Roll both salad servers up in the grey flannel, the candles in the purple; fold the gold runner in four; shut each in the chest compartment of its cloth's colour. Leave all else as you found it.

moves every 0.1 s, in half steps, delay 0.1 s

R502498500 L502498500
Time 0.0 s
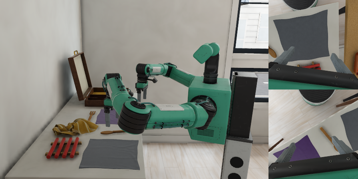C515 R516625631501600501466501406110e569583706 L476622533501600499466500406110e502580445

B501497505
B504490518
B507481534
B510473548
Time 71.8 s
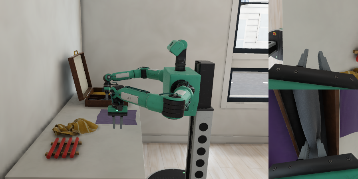C515 R442669760500594467501467406021e529609813 L479647570501600500400501499030e547591507

hold
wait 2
R502500500500500500517
hold
hold
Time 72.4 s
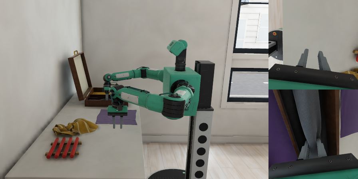C515 R442669760500595468501468405021e529609813 L479647570501600500400501499030e547591507

hold
hold
hold
hold
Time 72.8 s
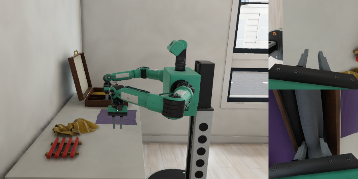C515 R442669760500595468501468405038e529609813 L479647570501600500400501499030e547591507

R502482502506500499504 L487498494500500500503
R502466502512500500507 L468498489500500500504
R502458502514498500500 L451500483500500502500
R502458502514498500500 L440500479501498504500
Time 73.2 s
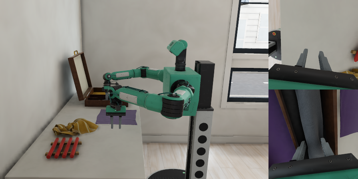C515 R442666760500596472501472404045e528607813 L476646569501600500400501499034e546590507

R504462501514500500500 L435500476499498506500
R506470501512500500503 L435502474499498508500e472492513
R506474501510500500500 L435504472499498508500e468492515
R508476501510500500500 L435504472499496508500e468496515
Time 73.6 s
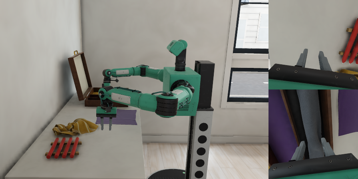C515 R443658761501598482502482402048e527604812 L461647564497600500400497498034e539589510

R508474499512500500500 L435506476501496508500e464500518
R510472498512500500500 L435506476501498508500e466500517
R516466497510506500500 L436508478499498508500
R524460496508512499500 L436510482499498508500
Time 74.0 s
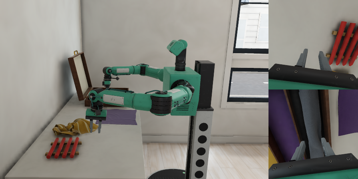C515 R444653761500600490502490400048e526601812 L446649558492600500400492495034e533589513

R535452492506514499500 L437514484499500508500
R543450491506514499500 L439518483500500510500
R547450491506512499500 L445520486499500508500
R547454489506510499500 L452518489499500506500e465502524
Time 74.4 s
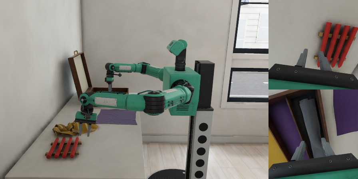C515 R451643759500600496492496400048e529598813 L432653554487599500401487495034e525590517

R539462490506508499500 L462514492499500506500
R527472494504508499500 L475508494499500506500
R516484497 L488504498
hold
